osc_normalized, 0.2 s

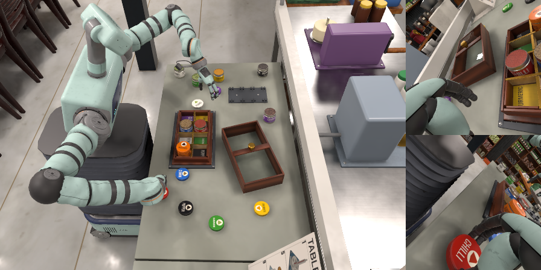R 333 -340 823, 0 0 -100, 9 100 0, 47, tips 13 11 105, 20 70 105, 5 70 105. L 496 96 912, 0 -1 -100, -71 70 -1, 67, tips 13 1 104, 20 -79 106, 5 -80 106. Base. Camera 565 -943 1873, -6 64 -77, 100 4 -5

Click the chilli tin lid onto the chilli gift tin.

[0.073, 0.156, 0.160, 0.000, 0.001, -0.093, 0.22, 0.000, 0.000, 0.000, 0.000, 0.000, 0.000, 0.000, 0.000, 0.000, 0.071, 0.345, -0.006, 0.000, 0.000, 0.000, -0.66, 0.000, 0.000, 0.000, 0.000, 0.000, 0.000, 0.000, 0.000, 0.000, 0.000, 0.000, 0.000]
